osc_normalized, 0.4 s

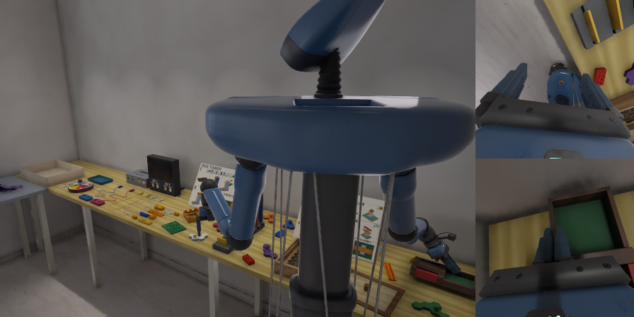R 416 -617 52, -34 -62 -71, -87 49 -1, 8. L 418 447 155, 3 1 -100, 37 -93 0, 94. Base. Camera -909 109 881, 95 15 -26, 15 -99 -1

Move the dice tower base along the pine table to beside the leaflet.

[0.047, 0.200, 0.232, 0.093, -0.226, -0.263, 1.00, 0.000, 0.000, 0.000, 0.000, 0.000, 0.000, -1.00, 0.000, 0.000, 0.000]
